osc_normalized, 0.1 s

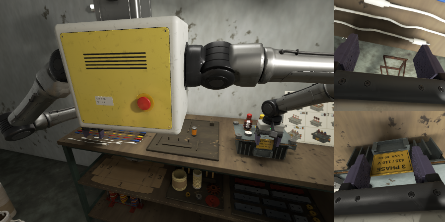R 299 -499 120, 0 0 -100, 2 100 0, 70. L 311 441 60, 0 0 -100, 0 -100 0, 94. Base. Camera -451 -207 573, 90 22 -38, 22 -97 -4

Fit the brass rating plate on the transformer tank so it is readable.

[0.000, 0.000, -0.012, 0.000, 0.000, 0.000, -0.35, 0.000, 0.000, 0.000, 0.000, 0.000, 0.000, -1.00, 0.000, 0.000, 0.000]
